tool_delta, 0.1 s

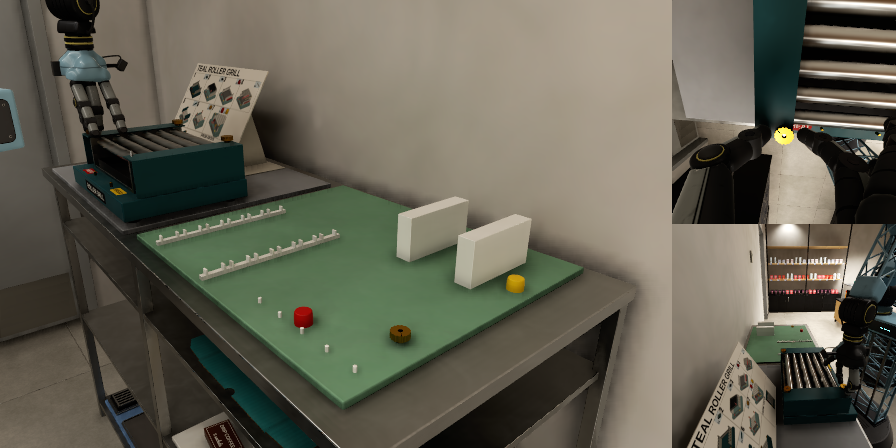R -588 221 1252, -3 100 3, 64 4 -77, 34, tips 0 -29 176, 30 124 157, 0 28 178, -30 125 157. Base. Camera 384, 0 36 93, 100 0 0

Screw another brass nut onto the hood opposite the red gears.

R500500501500500500490t500506500i500500500m500494500r500499500 B500500500
